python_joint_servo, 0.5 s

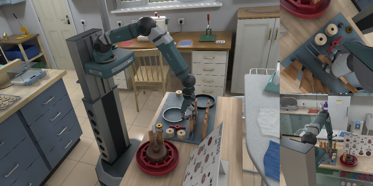R joints -6 65 84 31 166, 633 58 896, 57 21 -80, -74 -28 -61, 0, tips 17 55 117, 22 68 93, 4 70 99. Torso joints 821. Base. Camera 1039 -834 1699, -57 63 -53, 79 59 -14
arm.servo_j([-0.112, 1.132, 1.466, 0.539, 2.889])
arm.gripper.move(0.000)
arm.move_thumb(0.017, 0.055, 0.117)
arm.move_index(0.022, 0.068, 0.093)
arm.move_middle(0.004, 0.070, 0.099)
torso.move(0.821)
base.move(0.000, 0.000, 0.000)

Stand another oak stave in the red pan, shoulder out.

arm.servo_j([-0.102, 1.016, 1.534, 0.587, 2.880])
arm.move_thumb(0.019, 0.068, 0.109)
arm.move_index(0.022, 0.067, 0.093)
arm.move_middle(0.004, 0.068, 0.100)
